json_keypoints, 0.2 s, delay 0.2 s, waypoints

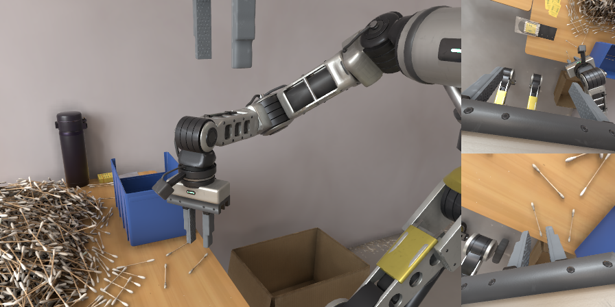R 436 -257 56, 0 0 -100, 65 -76 0, 26. L 466 -65 418, 0 0 -100, 0 -100 0, 110. Camera 644 377 453, -37 -87 -32, -92 40 0
{"right": {"points": [436.1, -257.0, 175.8, 420.7, -239.6, 55.9, 450.7, -274.8, 55.8]}, "left": {"points": [466.2, -65.0, 538.5, 466.3, -130.0, 418.5, 466.3, 0.0, 418.5]}}

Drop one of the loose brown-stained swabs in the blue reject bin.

{"right": {"points": [442.2, -253.1, 164.8, 426.4, -236.1, 44.9, 457.3, -270.5, 44.8]}, "left": {"points": [466.0, -65.0, 538.6, 466.0, -130.0, 418.6, 466.1, 0.0, 418.6]}}
